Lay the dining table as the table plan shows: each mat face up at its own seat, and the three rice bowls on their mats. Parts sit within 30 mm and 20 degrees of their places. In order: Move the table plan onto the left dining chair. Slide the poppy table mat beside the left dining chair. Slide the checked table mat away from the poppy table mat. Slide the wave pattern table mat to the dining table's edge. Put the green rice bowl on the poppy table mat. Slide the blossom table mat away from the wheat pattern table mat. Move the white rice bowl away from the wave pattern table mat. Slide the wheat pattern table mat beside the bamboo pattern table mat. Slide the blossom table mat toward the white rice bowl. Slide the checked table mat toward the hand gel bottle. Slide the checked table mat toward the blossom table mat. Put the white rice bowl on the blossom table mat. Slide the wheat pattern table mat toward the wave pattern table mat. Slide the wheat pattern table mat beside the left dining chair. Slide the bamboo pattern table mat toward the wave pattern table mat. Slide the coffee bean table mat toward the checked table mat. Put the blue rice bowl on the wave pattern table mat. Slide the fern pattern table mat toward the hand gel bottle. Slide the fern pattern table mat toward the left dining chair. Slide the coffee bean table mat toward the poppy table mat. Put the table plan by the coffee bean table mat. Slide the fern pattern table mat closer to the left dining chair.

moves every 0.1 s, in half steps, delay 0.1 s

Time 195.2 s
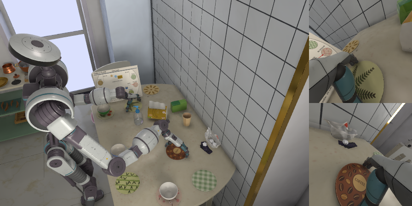C540 R521858547502600498586497449119t521470642i530646644m505647644e422806471 L436859676500600502443502418119t522531642i530354643m506353643e305812642

R394516558i500493503
R394516558t500503502
R394516558
R394518558499498506500
R392518558
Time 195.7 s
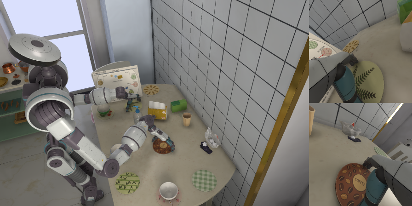C540 R495858560503600499586497450119t521470643i530646644m505648645e411813476 L436859676499600502443502418119t522532642i530354643m506353643e305812642

R391516554499492506500
R388516551501486504500
R389516545501480504500t500504501
R386516541499476506500
R386516539499478506500
